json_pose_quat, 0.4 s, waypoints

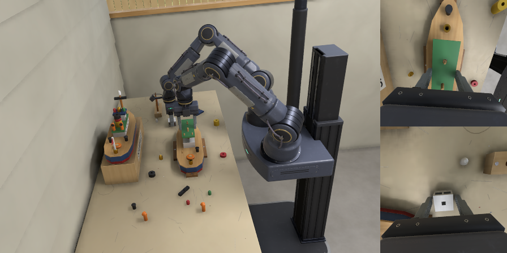R 509 -327 22, 0 0 -100, 5 -100 0, 58. L 427 -90 119, 0 -1 -100, -100 1 0, 57. Base. Camera 422 1258 914, 0 -86 -51, -100 5 -8
{"right": {"position": [0.509, -0.327, 0.022], "rotation": [0.000, -1.000, -0.024, -0.001], "gripper": 0.058}, "left": {"position": [0.427, -0.090, 0.119], "rotation": [0.003, 0.704, -0.710, 0.005], "gripper": 0.057}, "base": [0.000, 0.000, 0.000]}

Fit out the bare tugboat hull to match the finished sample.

{"right": {"rotation": [-0.003, -1.000, -0.020, -0.003]}, "left": {"position": [0.427, -0.090, 0.092], "rotation": [0.004, 0.704, -0.710, 0.006], "gripper": 0.044}}
